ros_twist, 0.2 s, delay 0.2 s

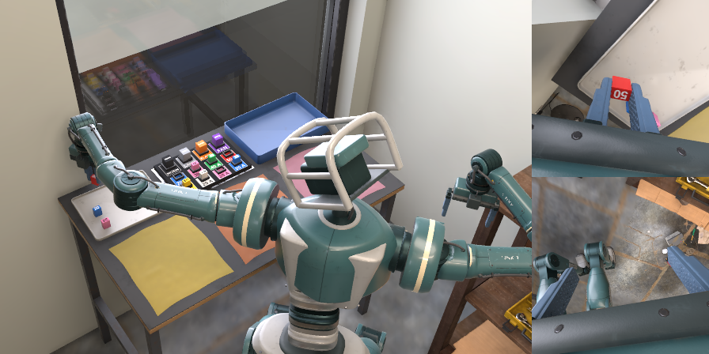R 327 -321 153, 0 0 -100, -1 -100 0, 110. L 178 769 91, 1 -1 -100, -10 -99 0, 22. Base. Camera -1021 -112 1493, 69 19 -70, 30 -95 3

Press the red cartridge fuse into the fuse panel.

right_twist: {linear: {x: 0.000, y: 0.000, z: 0.000}, angular: {x: 0.00, y: 0.00, z: 0.00}}
right_gripper: {position: 0.110}
left_twist: {linear: {x: 0.124, y: -0.133, z: 0.006}, angular: {x: 0.03, y: 0.01, z: 0.39}}
left_gripper: {position: 0.000}
cmd_vel: {linear: {x: 0.000, y: 0.000}, angular: {z: 0.00}}
